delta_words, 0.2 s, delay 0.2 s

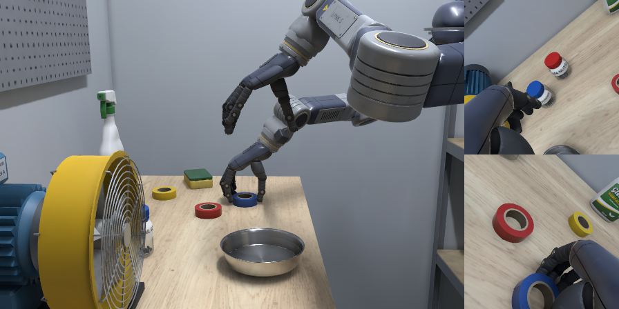R 27 377 1141, 0 100 0, -100 0 6, 54, tips 15 11 124, 21 80 125, 4 81 126, -13 73 122, -28 75 109. L 53 158 895, 0 100 0, 100 0 -6, 96, tips 15 12 123, 21 -106 124, 4 -106 125, -13 -107 122, -28 -104 102. Camera 396, 0 23 97, 100 1 0

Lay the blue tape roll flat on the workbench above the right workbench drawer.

R down 2 tipaway 0 open 3t500498500i500503500m500503500r500502500l500503500 L tipaway 0
